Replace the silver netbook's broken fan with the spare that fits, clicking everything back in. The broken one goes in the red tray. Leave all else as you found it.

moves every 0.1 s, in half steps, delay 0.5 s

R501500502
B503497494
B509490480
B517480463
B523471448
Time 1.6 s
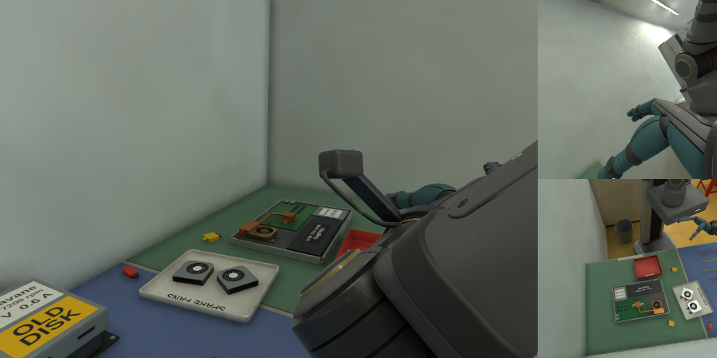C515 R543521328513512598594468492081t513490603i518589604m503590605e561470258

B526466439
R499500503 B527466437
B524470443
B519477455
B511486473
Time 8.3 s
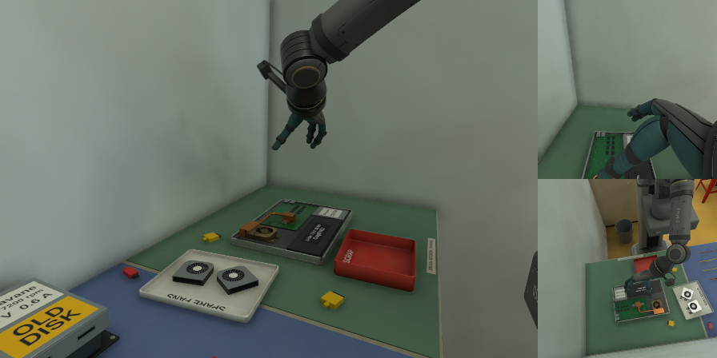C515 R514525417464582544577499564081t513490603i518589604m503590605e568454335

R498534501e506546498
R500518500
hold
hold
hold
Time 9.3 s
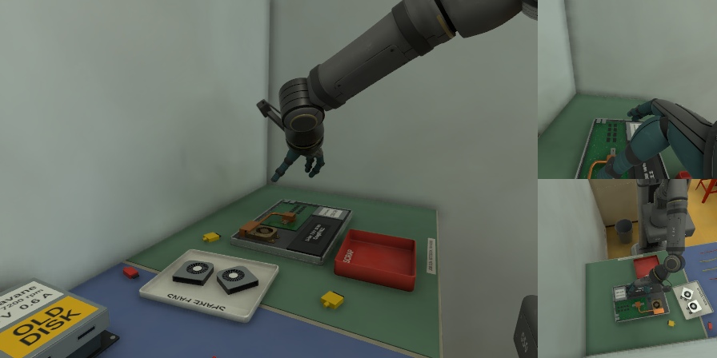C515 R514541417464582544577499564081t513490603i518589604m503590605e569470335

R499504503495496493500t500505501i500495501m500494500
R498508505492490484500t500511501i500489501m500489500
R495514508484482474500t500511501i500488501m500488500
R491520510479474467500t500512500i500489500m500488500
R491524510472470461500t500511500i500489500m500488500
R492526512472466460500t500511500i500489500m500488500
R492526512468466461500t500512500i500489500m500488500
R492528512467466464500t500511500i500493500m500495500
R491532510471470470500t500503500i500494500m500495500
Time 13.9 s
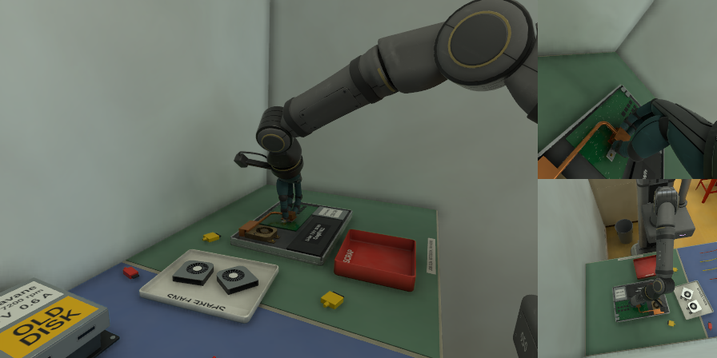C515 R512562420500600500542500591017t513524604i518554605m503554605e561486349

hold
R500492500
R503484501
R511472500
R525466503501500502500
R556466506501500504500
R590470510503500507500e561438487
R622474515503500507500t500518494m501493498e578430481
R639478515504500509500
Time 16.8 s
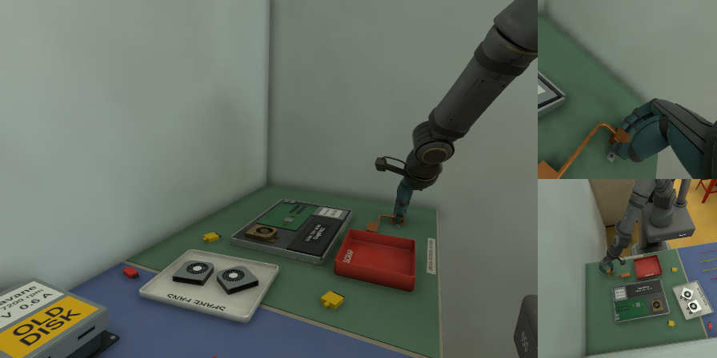C515 R576566427485599506540500591021t512522605i518556605m504556605e587466343

hold
R498482501502500499500
R490466497504500500500t500497500i500502500m500502500
R470448488510500503500t500492500i500508500m500508500
R445440478519502504500t500487500i500513500m500513500e502476454
R415436468527502503500t500488500i500512500m500511500e494478446
R395438461534504504500i500507500
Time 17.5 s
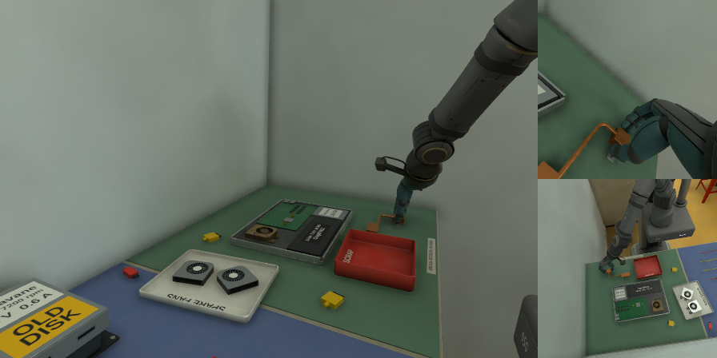C515 R576566427485599506540500591029t513519604i518560605m504560605e587466343

R382442455534502506500
R380448454531502509500
R375462454521502509500
R371480455508500510500
R369498456497500508500
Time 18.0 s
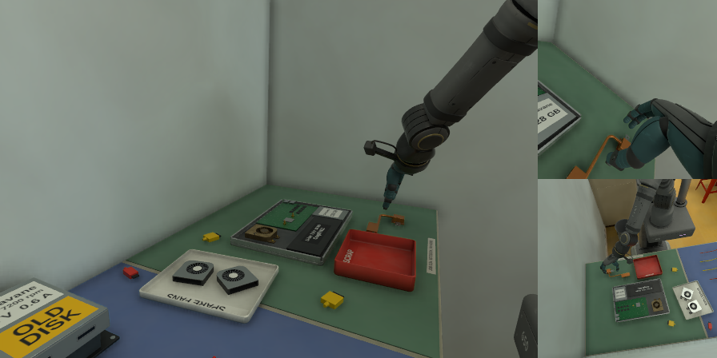C515 R565554423484597518541490590053t512507605i518573605m504573606e588462336

R370510458486498503500
R371524460475500490500
R372536463466500479500
R377544464461500472500
R386546467461500472500
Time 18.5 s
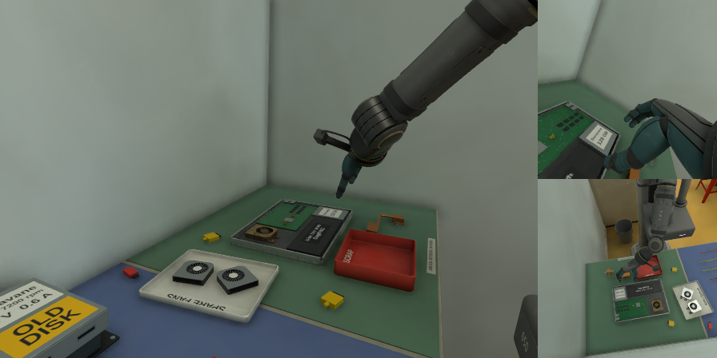C515 R538545414479591535544477587057t512504605i518574605m504574605e583461329

R410540472467500476500
R435534482475500484500
R462526491486500491500
R481520496
R493512498
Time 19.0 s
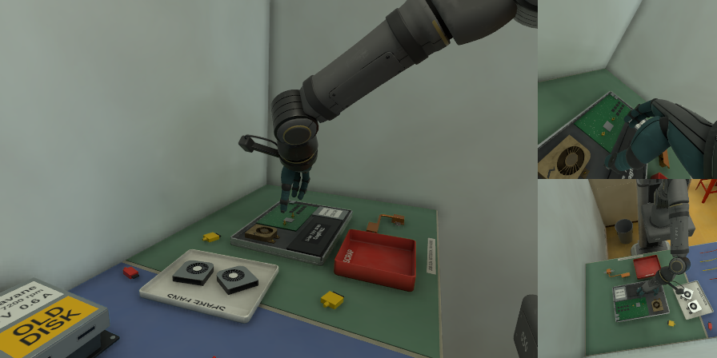C515 R512551406488598518543489590057t512504605i518574605m504574605e568471336

R498506501
R501502502
hold
hold
hold
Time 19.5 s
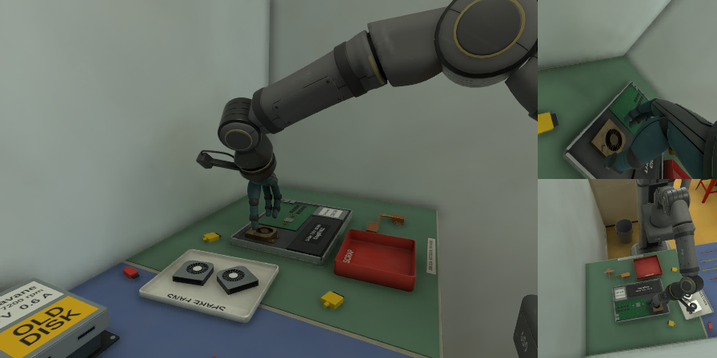C515 R499559401500600500542500591057t512504605i518574605m504574605e556485342

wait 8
R501510502
R501522502
R503532501
R502532499
R500520500
R500510500
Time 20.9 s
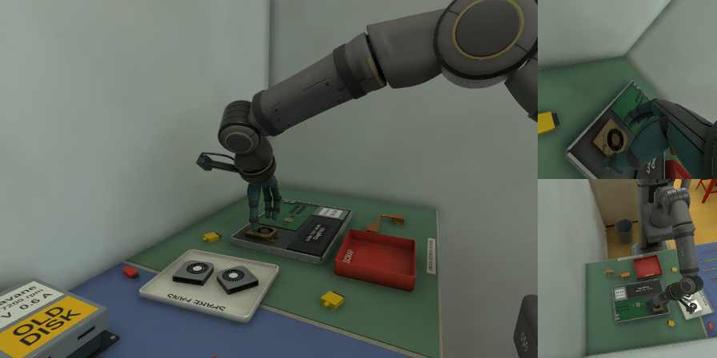C515 R499560401500600500542500591057t512504605i518574605m504574605e556485342

hold
Rt500503500i500498500m500497500
Rt500505500i500495500m500495500
Rt500505500
Rt500505500i500495500m500495500
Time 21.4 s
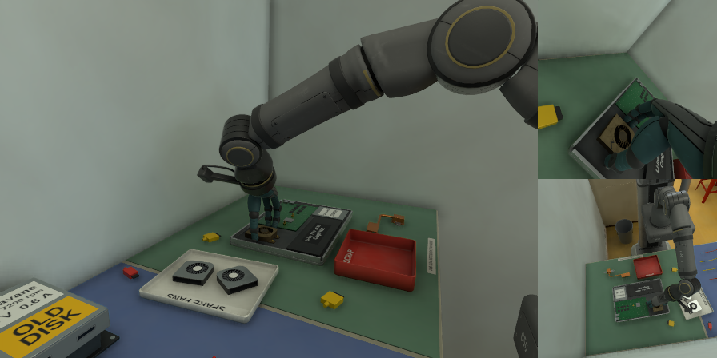C515 R499565401500600500542500591057t512504605i518574605m504574605e555487343

Rt500504500i500495500m500495500
Rt500499500i500495500m500495500
Rt500503500i500498500m500499500
Rt501514499i500493499m500497499
Rt502524496i500488498m500494499
Rt502526495i499485497m500493498
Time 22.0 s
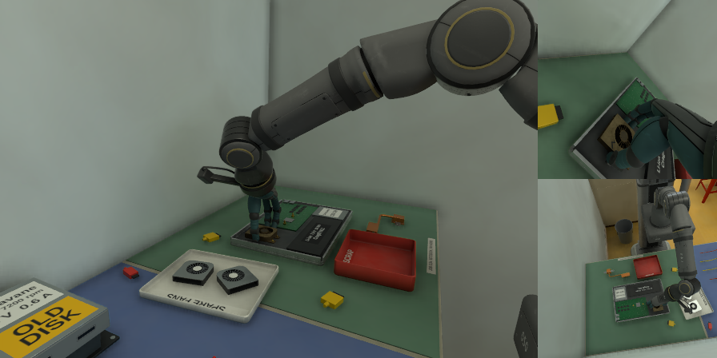C515 R499565401500600501542499591049t513508605i518570605m504570605e554488343

Rt502526494i499483497m500491498
Rm500490498
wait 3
R501500502496500501500
R501500502494500502500
R501500502491500504500
R501500502491500504500
R501500502489500504500
R501502502489500504500
R501502502
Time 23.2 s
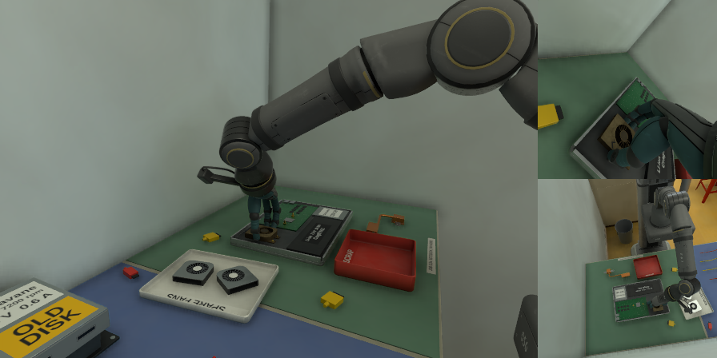C515 R499565401500600500542500591044t513511604i517567605m503567605e555488343

hold
hold
R500500500504500499500
R499496498507500497500
R497490499511500496500
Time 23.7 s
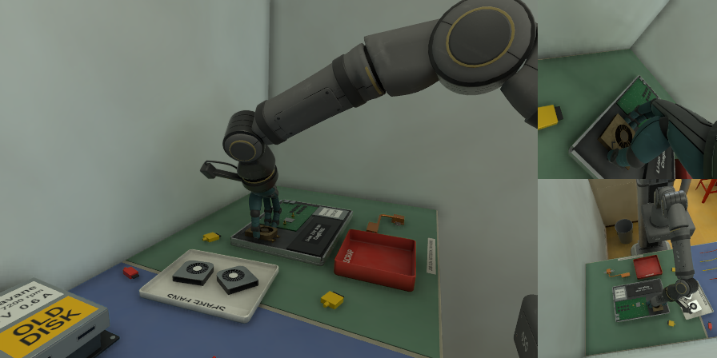C515 R499565401497600494542507591044t513511604i517567605m503567605e556487344

R499484498511498496500
R502472499509494496500e509484495
R506464498504486499500
R514464497502468499500
R522468496500450500500
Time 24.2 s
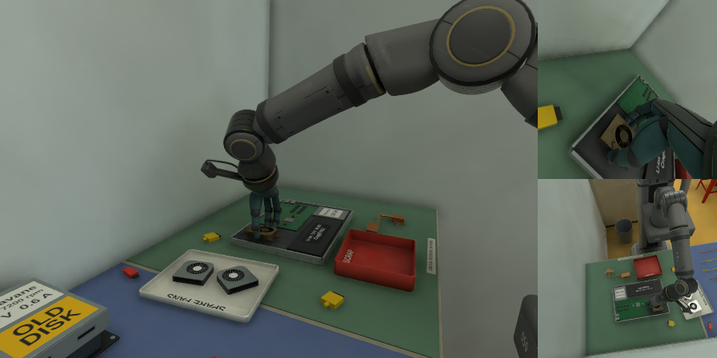C515 R499565401498600495542506591044t513511604i517567605m503567605e556487344

R529470493500432500500
R533470492500422500500
R536468488500416500500
R537468490498414501500
R537468490497414499500
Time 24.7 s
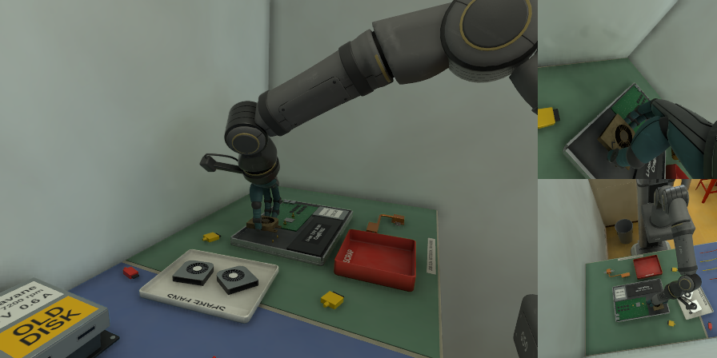C515 R500559401500600500534500594044t513511604i517567605m503567605e558482342

R539472489497414499500
R542478488500414500500
R550484485500414500500t501526494i500483497
R560492479500414500500
R573496472498414501500e622512543
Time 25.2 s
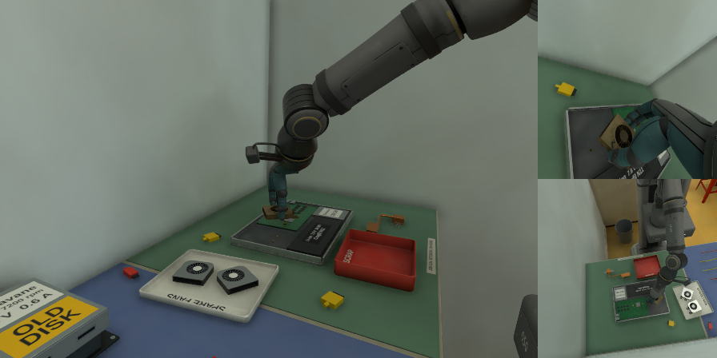C515 R507553399500600500477500597044t513511604i517567605m503567605e575468338

R589502459497418503500e638522537
R603506450497426503500e647532525
R610512440497438503500
R606514442499448503500
R588516449498460501500
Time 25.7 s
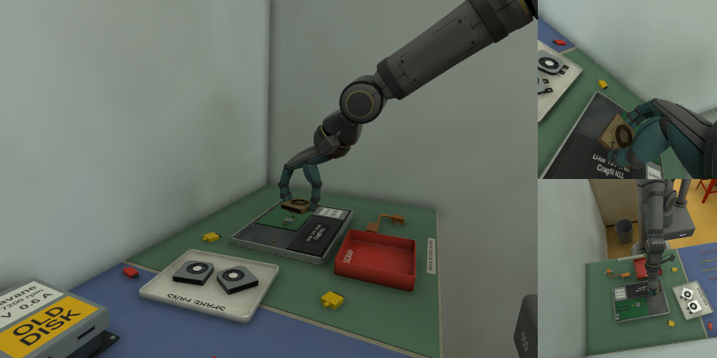C515 R517549395502600500422501563044t512511604i518567605m503567605e594463340

R567518461498470501500
R540518476497482499500
R519518488
R505514496
R500510500
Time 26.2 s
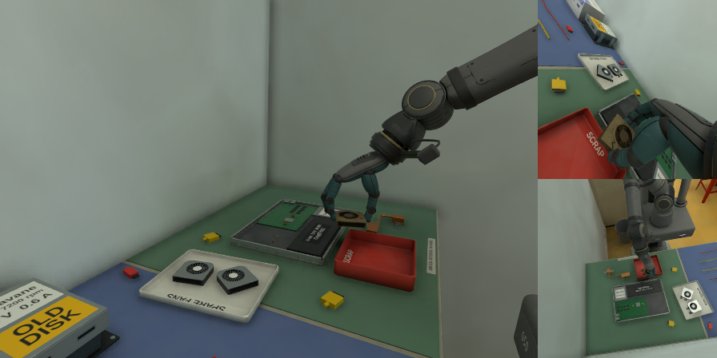C515 R539551384500600501401500514044t512511604i518567605m503567605e623469344

hold
hold
hold
hold
hold
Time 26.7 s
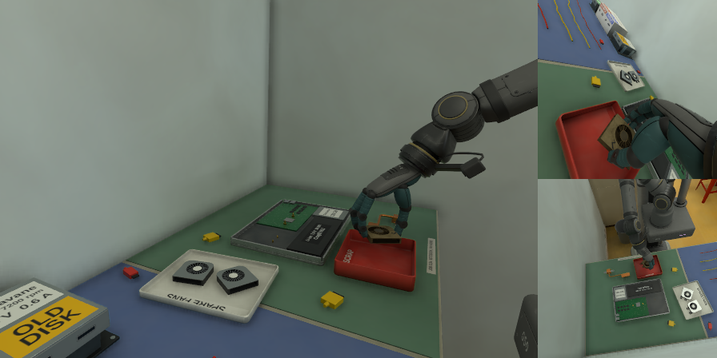C515 R548555379500600500400500500044t512511604i518567605m503567605e633473343

hold
R498500501
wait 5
R498516501
R498534501501498502500
R498546501
R499544503
R498536501
R498526501
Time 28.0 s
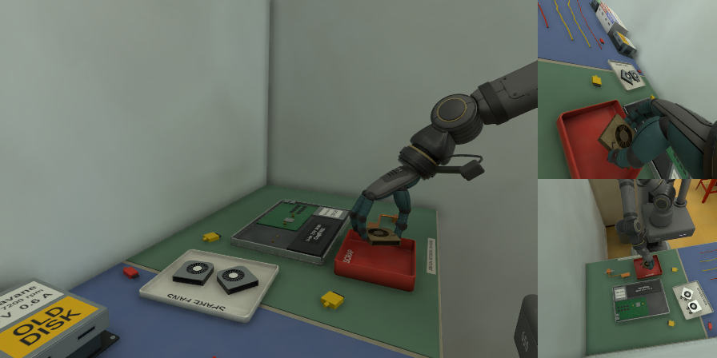C515 R548556379500600500400500501044t512511604i518567605m503567605e632473343

R500516500
R500508500t502519497i499487498m500493499
Rt501507500i500496500m500498500
Rt500499500i500501500m500501500
R498500501t500499500i500501500m500501500
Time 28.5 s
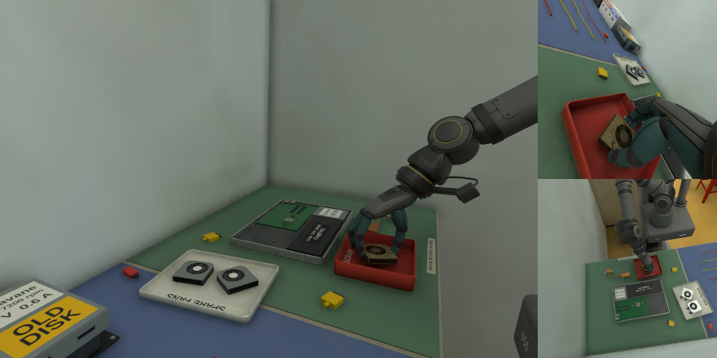C515 R548565379500600500400500500044t512511604i518567605m503567605e632476348

Rt500499500i500502500m500502500
Rt500498500i500502500m500502500
Rt500494500i500506500m500505500
Rm500505500
Rt500497500i500503500m500503500
hold
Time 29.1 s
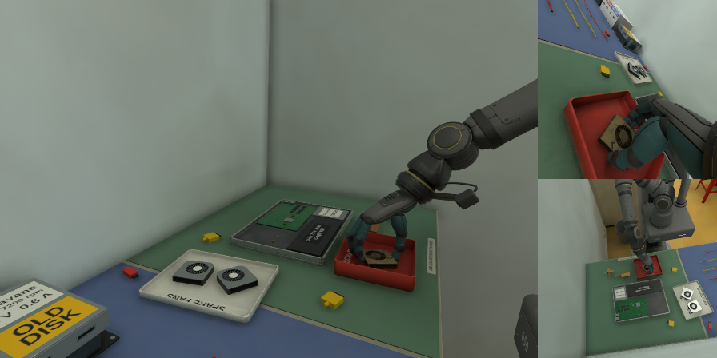C515 R548566379500600500400500500048t512508604i518569605m503569605e631477349

Rt501501500
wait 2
R498482501t500501500
R494462500501498502500
R473442496508492510500
R445434491518480519500
R411436485530468529500
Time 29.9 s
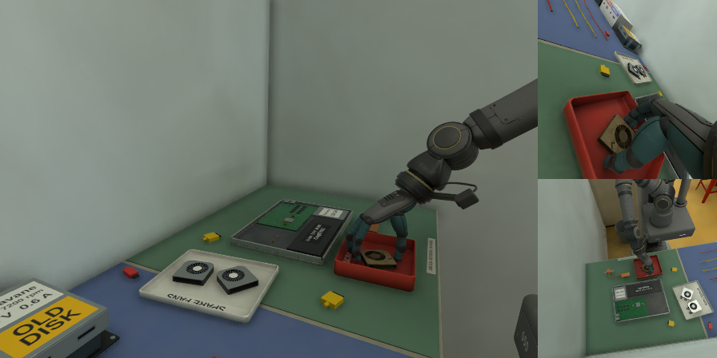C515 R548566379500600500400500500058t513504605i518574605m503574605e631477349

R387446479538458537500
R376460462537452535500
R375472448529452525500
R373490442514458508500
R367506449498466490500
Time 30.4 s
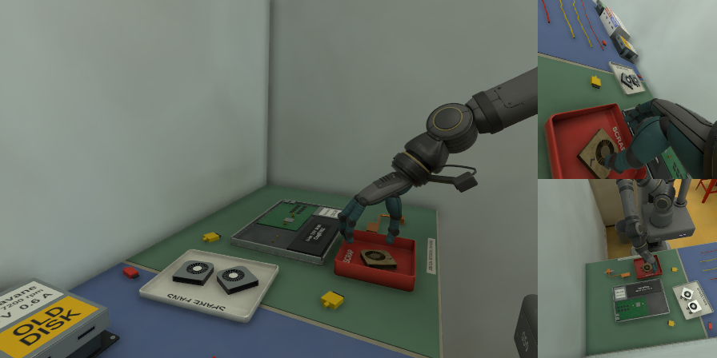C515 R542556378493599507401493492057t513504605i518574605m503574605e633476346

R364524458484476470500
R371534466475482456500
R390536471476488454500
R416532477479490463500
R449528485487494477500
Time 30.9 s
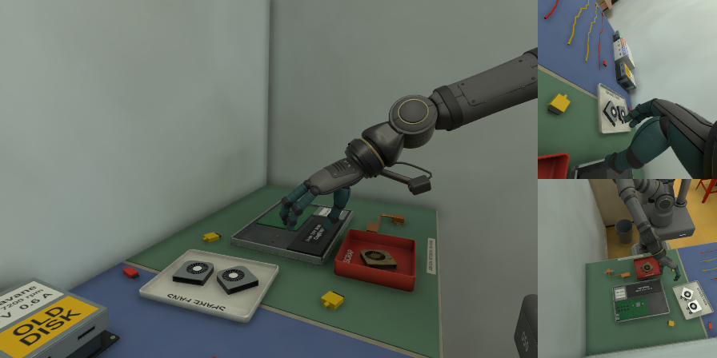C515 R517549371470593521411481460057t513504605i518574605m503574605e625481358

R476524492494498490500
R493516498499500496500
R497508499
hold
hold
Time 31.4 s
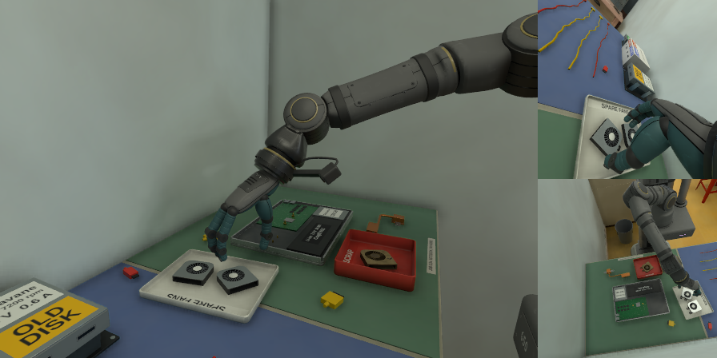C515 R491557362497600502415498448057t513504605i518574605m503574605e589486365

R500500500
hold
hold
hold
hold
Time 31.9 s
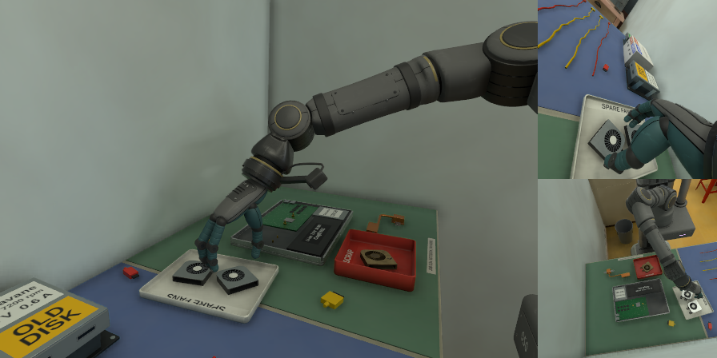C515 R489559362500600500415500448057t513504605i518574605m503574605e583489366

hold
R502514499500502500500
R502526499500504500500
R502534499
R502532499
hold
R500510500
R500502500
Rt500503500i500498500m500497500
Rt500505500i500496500m500495500
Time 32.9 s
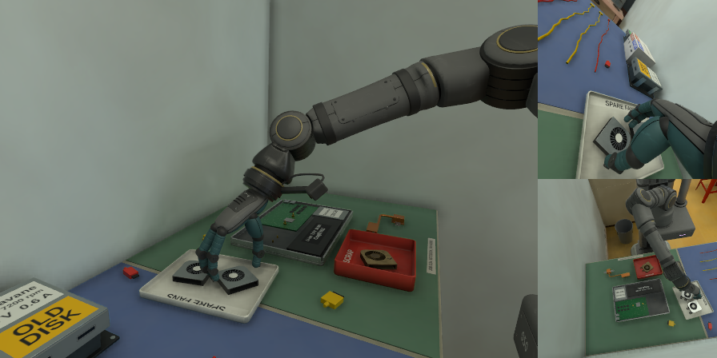C515 R489563362500600500414500449057t513504605i518574605m503574605e583490366

Ri500496500m500495500
Rt500504500i500495500m500495500
Rt500504500i500495500m500495500
Rt500499500i500495500m500499500
Rt500502500i500499500m500499500
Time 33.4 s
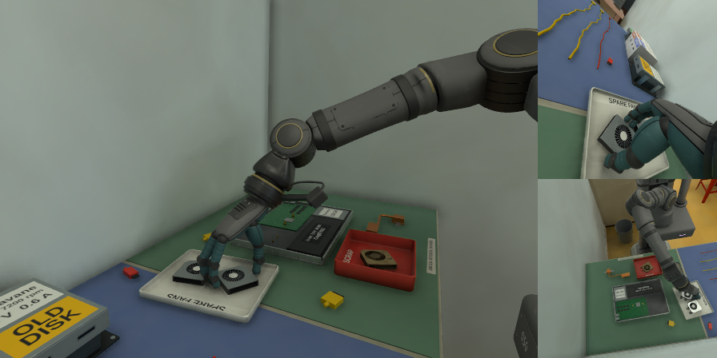C515 R489566362500600500414500449055t513506605i518573605m503573605e583491367

Rt500510499i500496499m500497499
Rt501518498i500492499m500495499
Rt501519497i500490498m500494498
Rt501519497i500488498m500492498
hold
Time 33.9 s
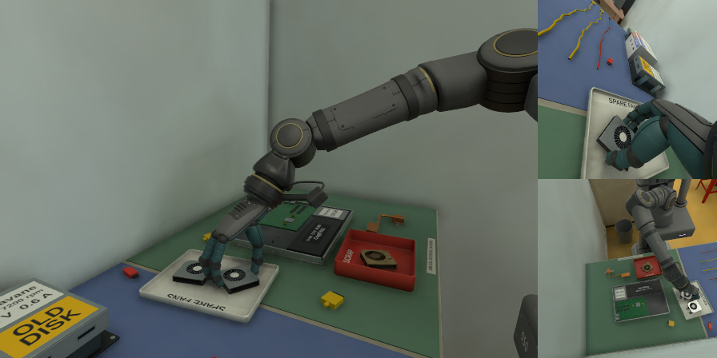C515 R489566362500600500414500449047t513508605i518567606m503568606e583491367

hold
R500482504501504502500
R500462511501508504500
R499448537504526509500
R500444562506544517500
R501450585506564521500
R502460594505576524500
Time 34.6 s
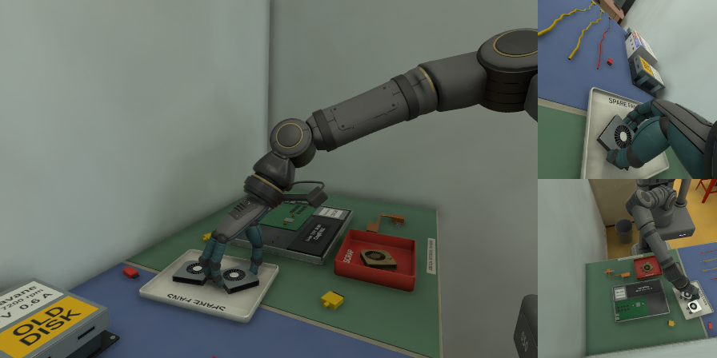C515 R489566362500600500414500449044t513510604i518567605m503567605e583491367

R505476586501584519500
R508490572496588512500
R511498556492588507500
R512498547490586506500
R513496538491582505500
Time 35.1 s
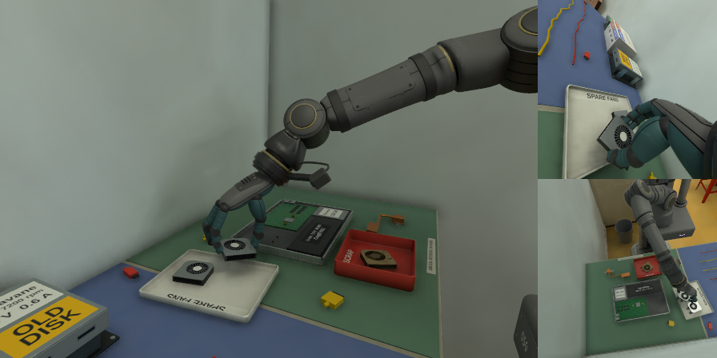C515 R489556371492600504405494470044t513510604i518567605m503567605e588483363

R512496532491578504500
R511498528490576502500e420496392
R511500528489580500500e419514401
R513504529489586498500e421528411
R513504527490590497500
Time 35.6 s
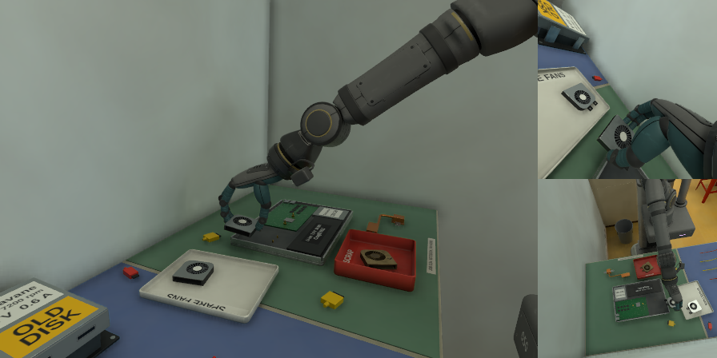C515 R491554386487599508407485535044t513510604i518567605m503567605e581470347

R513504527490590495500
R514506525491590493500
R514510525491588493500
R513510523493586492500
R512510521493578494500
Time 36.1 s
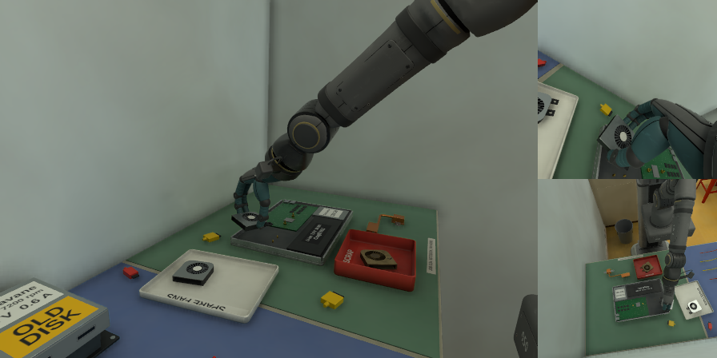C515 R493555392489599506439489578044t513510604i518567605m503567605e564469325

R511512517495566493500
R509516512496546495500
R505520509497526497500
R504520505499512498500
R501514502
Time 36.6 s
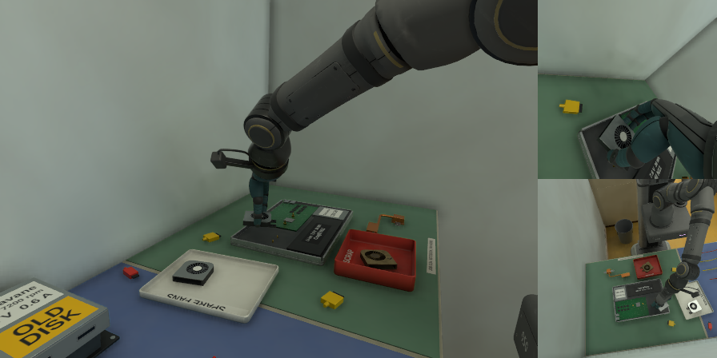C515 R497556398496600502509498600044t513510604i518567605m503567605e550482318

R500508500
hold
hold
hold
hold
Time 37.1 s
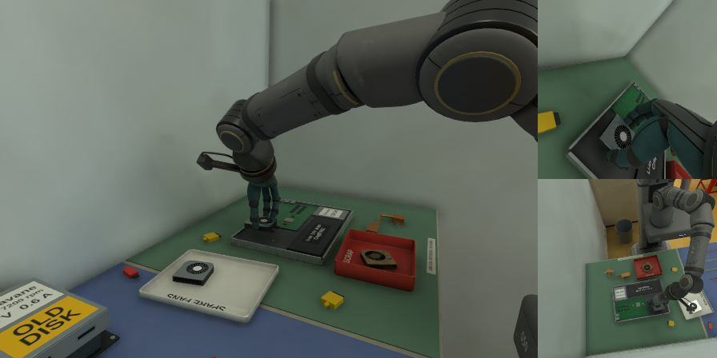C515 R499560401500600500541500591044t513510604i518567605m503567605e544492322

hold
R503498501
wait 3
R501500502
hold
hold
R503506501499500503500
R503512501500498504500
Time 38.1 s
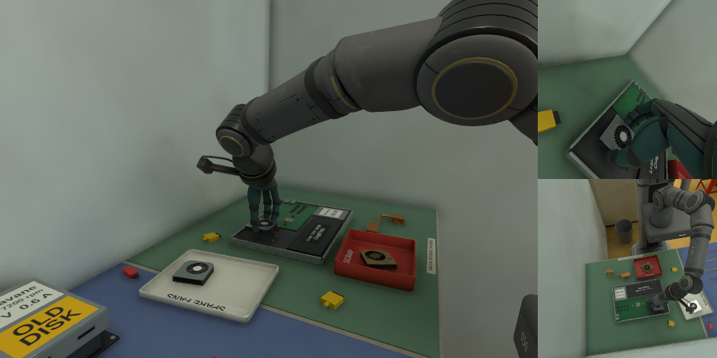C515 R499561401500600500542500591044t513510604i518567605m503567605e544492322

R503516501
R501516502
R501516502
R501512502
R500510500
R500510500
R500514500
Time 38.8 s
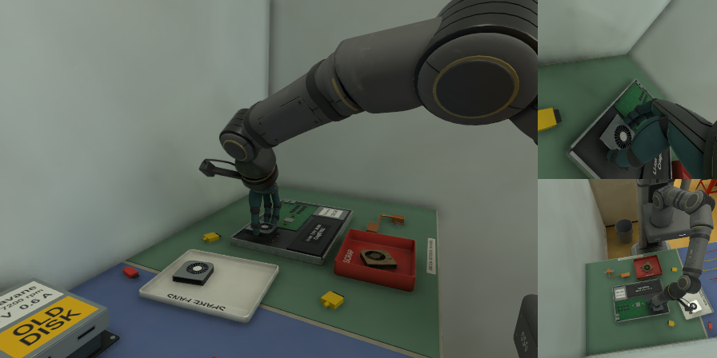C515 R499563401498600500541501591044t513510604i518567605m503567605e544492322

R500516500
hold
hold
Ri499489499m501494500
hold
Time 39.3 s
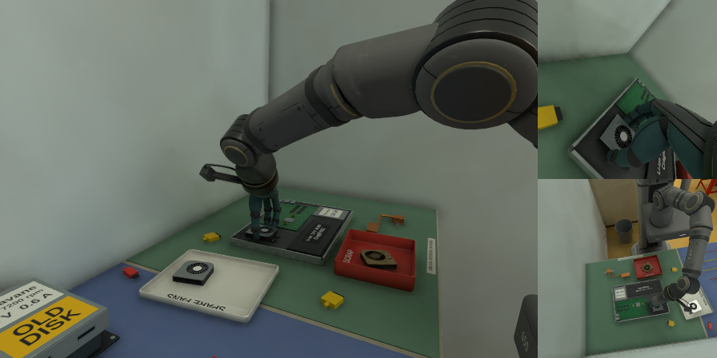C515 R499565401498600500541501591044t513510604i518567605m503567605e543493322

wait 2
R500506500
R500500500t501515498i499491499m500495499
R500500500t500505500i500497500m500498500
R502500499t500499500i500501500m500501500
Rt500499500i500501500m500501500
Rt500498500i500502500m500502500
Rt500498500i500502500m500502500
Rt500495500i500505500m500505500
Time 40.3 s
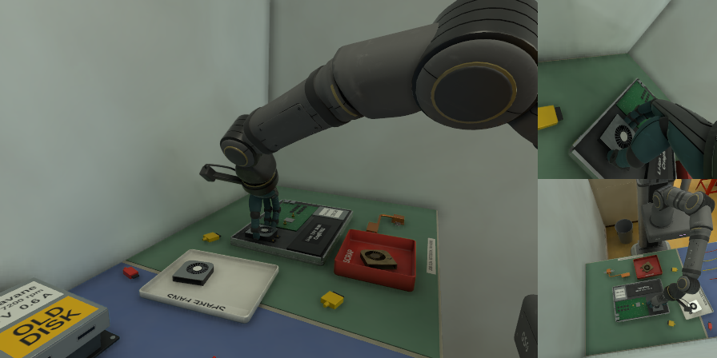C515 R499565401498600500541501591044t513510604i517567605m504567605e543493322

Rt500496500
Rt500498500
hold
R501498502
R501494502
R501486502
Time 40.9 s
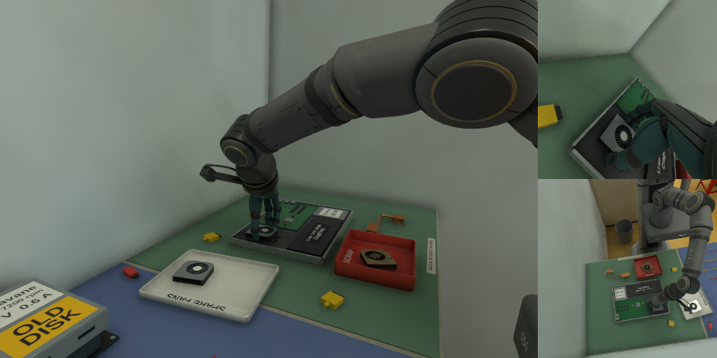C515 R499565401498600500541501591054t513505604i517572605m504572605e543493322

R500482500
R500482500t500504500i500496500m500497500
R500486500t500509500i500491500m500492500
Rt500513500i500487500m500488500
Rt500502500i500499500m500499500
R502500499499502498500t500508499i500496499m500498499
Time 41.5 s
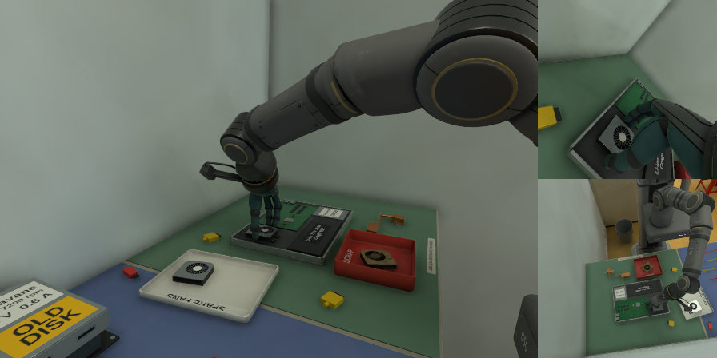C515 R499564401498600500541501591057t513504604i517574605m504574605e543492322

Rt500502500i500497500m500496500
Rt500504500m500495500
Rt500502500m500496500
R503500501499500498500t500505500i500497500m500499500
Rt500501500i500499500m500499500
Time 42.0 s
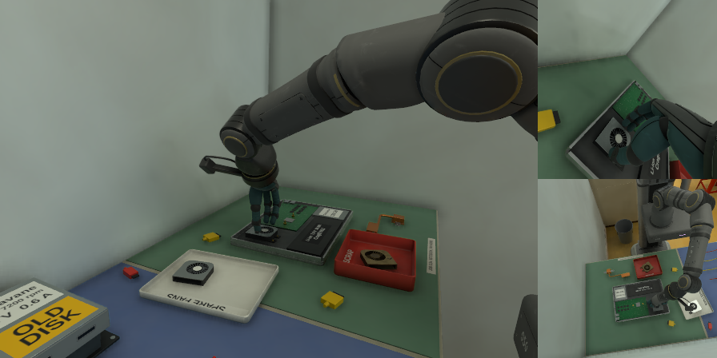C515 R499561401498600500541501591040t513513604i517565605m504566605e544491322

R502500499t500504500i500497500m500498500
R502502499t500499500i500501500m500499500
R500506500
R500510500
R500514500
